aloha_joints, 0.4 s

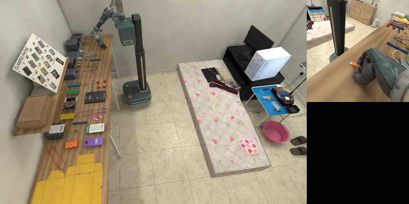R joints 69 76 -108 89 -52 77 83, 286 -347 -4, -41 -1 -91, -17 98 7, 2, tips 20 34 105, 19 58 108, 7 44 64, -10 41 57, -21 40 52. Torso joints 702. Base. Camera 189 1653 1305, -16 -58 -80, -96 27 -1
[1.209, 1.333, -1.887, 1.561, -0.899, 1.343, 1.444, 0.02, 0.020, 0.034, 0.105, 0.019, 0.058, 0.108, 0.007, 0.044, 0.064, -0.010, 0.041, 0.057, -0.021, 0.040, 0.052, 0.702, 0.000, 0.000, 0.000]

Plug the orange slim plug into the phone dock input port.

[1.254, 1.370, -1.861, 1.605, -0.930, 1.422, 1.468, 0.00, 0.020, 0.047, 0.099, 0.021, 0.044, 0.100, 0.007, 0.045, 0.063, -0.010, 0.043, 0.056, -0.022, 0.042, 0.050, 0.702, 0.000, 0.000, 0.000]
